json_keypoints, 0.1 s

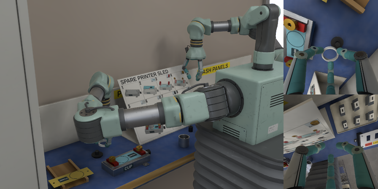R 526 -181 221, 0 0 -100, -70 -72 0, 35, tips 0 -25 146, 22 12 147, -22 13 147. L 449 375 67, 1 1 -100, 56 83 1, 42, tips 0 27 146, 26 -15 146, -26 -15 146. Base. Camera -637 947 672, 78 -54 -32, -57 -82 -1
{"right": {"points": [526.3, -181.7, 340.6, 545.6, -161.8, 220.7, 507.4, -201.1, 220.5], "thumb": [0.0, -25.5, 146.2], "index": [21.7, 12.5, 146.7], "middle": [-22.0, 13.2, 146.8]}, "left": {"points": [447.4, 374.9, 187.4, 466.0, 401.1, 67.7, 431.3, 349.9, 67.1], "thumb": [0.0, 26.9, 146.0], "index": [26.3, -14.8, 146.1], "middle": [-25.6, -14.9, 146.0]}, "base": [0.0, 0.0, 0.000]}

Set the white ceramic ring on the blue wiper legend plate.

{"right": {"points": [526.2, -181.9, 340.4, 545.6, -162.2, 220.5, 507.5, -201.3, 220.4], "thumb": [0.0, -25.2, 146.2], "index": [21.9, 12.7, 146.8], "middle": [-21.2, 13.2, 146.1]}, "left": {"points": [369.4, 367.1, 193.9, 384.8, 384.4, 73.8, 353.8, 348.9, 74.0], "thumb": [0.0, 19.5, 143.6], "index": [16.2, -9.3, 142.6], "middle": [-15.8, -9.4, 142.5]}}
